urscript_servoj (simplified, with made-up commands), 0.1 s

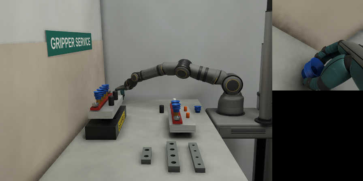R joints 7 66 -33 47 34 21 -3, 712 -257 22, 22 -13 -97, 84 -49 26, 30, tips 13 15 104, 20 58 105, 6 57 105. Torso joints 489. Base. Camera 437 1407 413, 9 -98 -20, -100 -9 -3
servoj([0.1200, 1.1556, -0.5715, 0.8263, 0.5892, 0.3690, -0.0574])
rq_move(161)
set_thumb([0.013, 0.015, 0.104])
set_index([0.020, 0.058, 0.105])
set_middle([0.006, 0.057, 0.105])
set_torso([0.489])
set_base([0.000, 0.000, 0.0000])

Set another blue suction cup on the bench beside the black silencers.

servoj([0.1183, 1.1473, -0.5696, 0.8365, 0.5890, 0.3667, -0.0616])
rq_move(215)
set_thumb([0.014, 0.033, 0.100])
set_index([0.019, 0.052, 0.103])
set_middle([0.005, 0.049, 0.102])
set_base([0.000, 0.000, 0.0002])
